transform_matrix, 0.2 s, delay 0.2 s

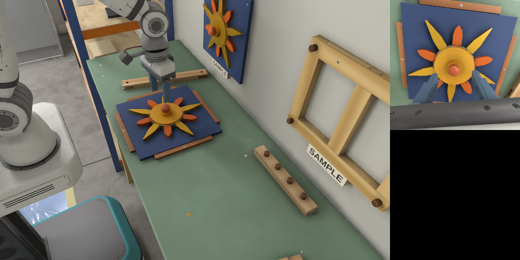R 455 -80 114, 0 0 -100, -11 99 0, 60. Camera 192 -730 639, 36 61 -70, 86 -51 0
matrix: -0.994 -0.113 -0.002 0.455 -0.113 0.994 -0.003 -0.080 0.002 -0.003 -1.000 0.114; gripper: 0.060

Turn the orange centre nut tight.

matrix: -0.994 -0.113 -0.004 0.409 -0.113 0.994 -0.002 -0.070 0.004 -0.002 -1.000 0.161
